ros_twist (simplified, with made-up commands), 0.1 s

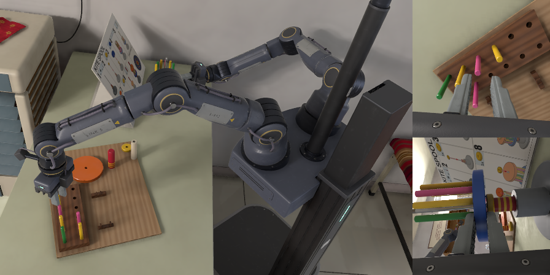R 577 111 110, 18 98 0, 0 0 -100, 14. L 285 754 137, 0 -1 -100, 51 -86 1, 24. Base. Camera -441 1001 1100, 49 -54 -69, -64 -75 14

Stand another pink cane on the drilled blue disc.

right_twist: {linear: {x: 0.000, y: 0.000, z: 0.000}, angular: {x: 0.00, y: 0.00, z: 0.00}}
right_gripper: {position: 0.000}
left_twist: {linear: {x: -0.002, y: 0.006, z: 0.003}, angular: {x: 0.00, y: 0.00, z: 0.00}}
left_gripper: {position: 0.024}
cmd_vel: {linear: {x: 0.000, y: 0.000}, angular: {z: 0.00}}
